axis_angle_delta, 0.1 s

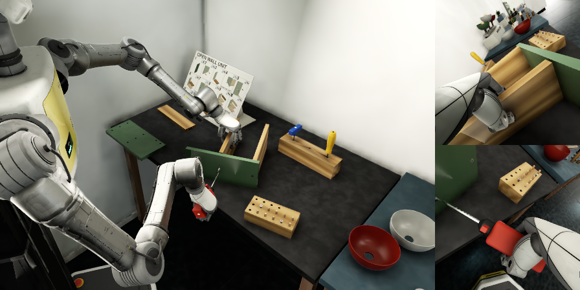R 477 32 774, -28 33 -90, 74 -52 -42, 0, tips 17 40 129, 24 57 131, 6 49 130, -11 57 130. L 677 301 843, 5 -1 -100, -82 57 -5, 10, tips 15 -31 134, 26 -57 135, 6 -57 135, -11 -57 132. Base. Camera 313 -802 1736, 21 76 -61, 96 -26 0

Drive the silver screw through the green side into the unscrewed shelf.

right position: 0.3 0.5 0.2; rotation: -0.65 0.43 0.62 1.1; thumb: 0.1 2.3 -0.8; index: -0.2 -1.2 -0.5; middle: -0.1 -0.1 0.0; ring: -0.1 -0.1 0.0
left position: -0.5 -0.3 -1.1; rotation: -0.31 0.95 -0.08 0.6; gripper: 0.0; thumb: 0.4 -3.7 -1.6; index: -0.5 2.1 -1.0; middle: -0.1 1.1 -0.6; ring: 0.0 0.5 -0.2
base: 0.0 0.0 0.0
